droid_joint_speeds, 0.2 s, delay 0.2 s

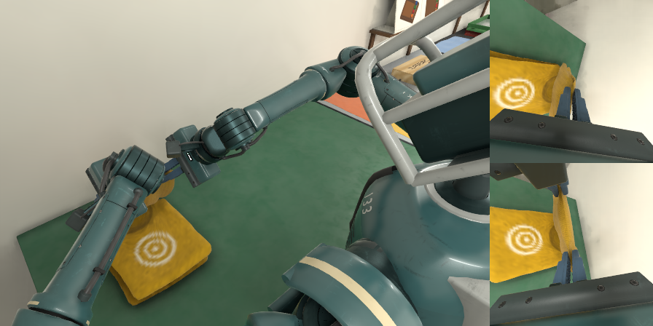R joints 111 -3 -98 87 -114 56 2, 500 198 190, 61 45 -65, 72 3 70, 6. L joints 101 72 -85 123 61 -82 -33, 500 331 192, 69 17 -71, 72 2 70, 6. Torso joints 257. Base. Camera -24 410 638, 61 -50 -62, -65 -76 -1

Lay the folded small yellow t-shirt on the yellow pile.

[-0.03, 0.00, 0.00, 0.12, 0.02, 0.05, 0.11, 0.96, -0.05, 0.09, -0.01, 0.14, 0.05, -0.05, 0.04, 0.96, 0.000, 0.000, 0.000, 0.00]
